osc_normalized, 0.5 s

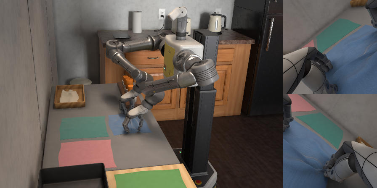R 421 181 19, 1 -1 -100, 100 0 1, 0, tips 17 40 135, 26 54 136, 10 57 137, -11 52 132. L 418 372 16, 2 0 -100, -100 0 -2, 43, tips 14 -21 134, 24 -80 135, 6 -81 135, -11 -81 131. Base. Camera 729 1895 853, -21 -90 -38, -98 21 3

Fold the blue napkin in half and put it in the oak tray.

[-0.001, 0.000, 0.002, 0.000, 0.000, 0.000, 1.00, 0.000, 0.000, 0.000, 0.000, 0.000, 0.000, 0.000, 0.000, 0.000, 0.000, 0.000, 0.000, -0.001, 0.004, 0.002, -0.002, 0.003, -0.004, 0.66, 0.003, -0.049, 0.000, 0.000, 0.059, 0.001, 0.000, 0.060, 0.000, 0.000, 0.062, 0.000, 0.000, 0.000, 0.000]
